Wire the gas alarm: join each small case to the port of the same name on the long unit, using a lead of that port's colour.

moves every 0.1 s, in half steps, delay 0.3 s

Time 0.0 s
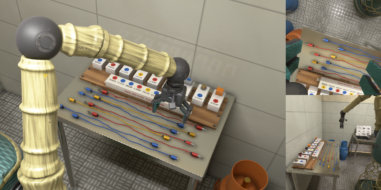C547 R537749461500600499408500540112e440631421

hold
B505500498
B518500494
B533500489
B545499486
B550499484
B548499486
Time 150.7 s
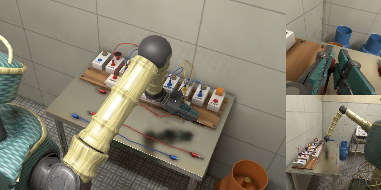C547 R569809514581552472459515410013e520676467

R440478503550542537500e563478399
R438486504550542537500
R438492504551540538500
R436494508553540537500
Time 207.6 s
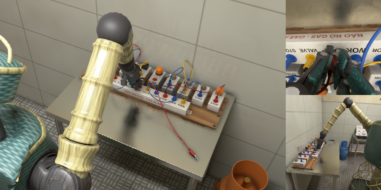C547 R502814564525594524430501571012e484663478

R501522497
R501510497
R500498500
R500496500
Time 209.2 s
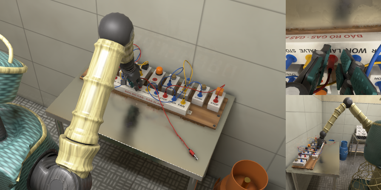C547 R502810563524594522430502571023e484660474

R496384446481488503500e562450408
R524404423472482504500e585468407
R551436405464478504500e596488416
R571466399458476506500e595508433
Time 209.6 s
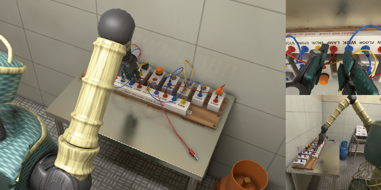C547 R497787557523595519428504569030e491647456

R582488399454474506500e588522452
R586504401451470506500e576530470
R588512405448468505500e562532486
R588516407447468506500e551534498
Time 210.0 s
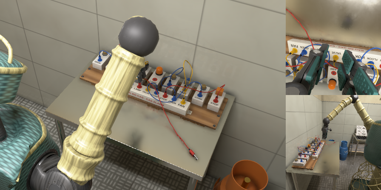C547 R509774537519598497417518553030e511646441

R587516410446468504500e540534507
R587516410446468504500e530532514
R585516411444468505500e524532518
R588518412444466505500e520532520
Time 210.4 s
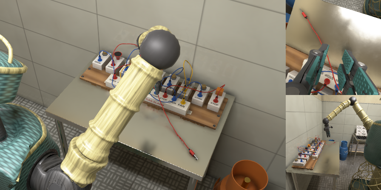C547 R527776517519592466407528523030e523653438

R586522413446466504500e517530522
R588524412447466503500e517530522
R583538415447468503500e518538531
R574562423450470504500e518552546
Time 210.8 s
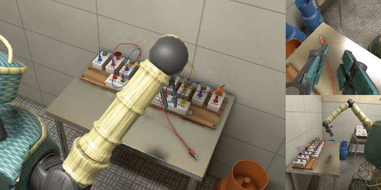C547 R546780498527574439404526489030e528659441

R561590439454472503500e516570566
R545614459459474503500e513590582
R528622477466478503500e509602587
R514620489473482503500e506604579
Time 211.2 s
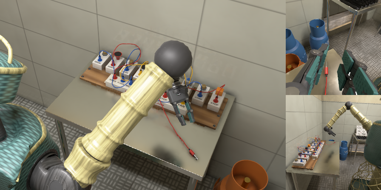C547 R563790481541551424409513460030e532670450

R505598497484488501500e504588562
R501568497e504558536
R499536498e503528515
hold
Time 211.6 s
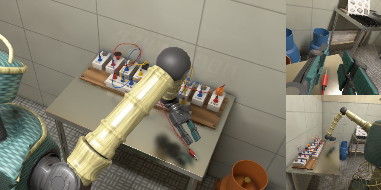C547 R568815476551534421416500446030e534691466

hold
hold
R500500500
R500502500500500500489
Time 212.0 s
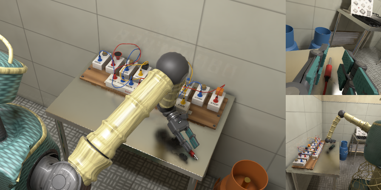C547 R568822476552533421416500445030e534694468

R500506500
R498508501
R499510503
R500510500
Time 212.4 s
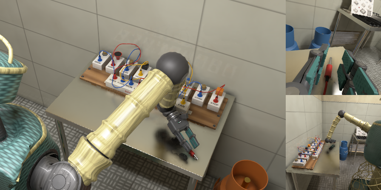C547 R568822476552533421416500445018e534695468

R500510500
R500512500
R498512501
R497512499
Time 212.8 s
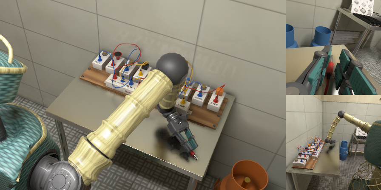C547 R568824476552533421416500445019e534697469

R499510498
R500498500
hold
R500500500
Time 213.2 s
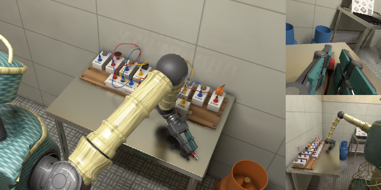C547 R568827476552532421416500445018e534699470

hold
hold
hold
R500500500500500500481
hold
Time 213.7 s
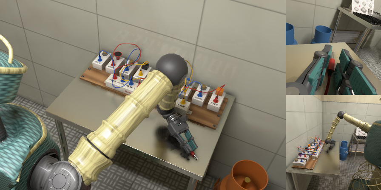C547 R568826476552533421416500445019e534698470

hold
hold
hold
R498488501
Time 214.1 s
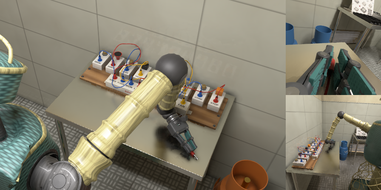C547 R568827476552533421416500445012e534698470

R496472505
R490444514506502501500e492456481
R481414522511504502500e493428459
R470394531520508506500e492408441
R458388542529512508500e492402429
